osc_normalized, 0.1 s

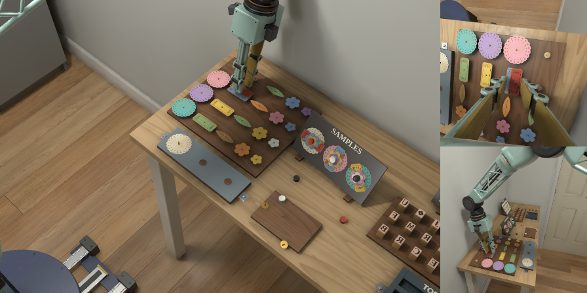R 884 -248 58, -24 1 -97, 97 3 -24, 36. Base. Camera 75 -903 1185, 43 40 -81, 67 -74 -1

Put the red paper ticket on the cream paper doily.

[0.000, 0.000, -0.020, 0.000, 0.000, 0.000, 0.59, 0.000, 0.000, 0.000]
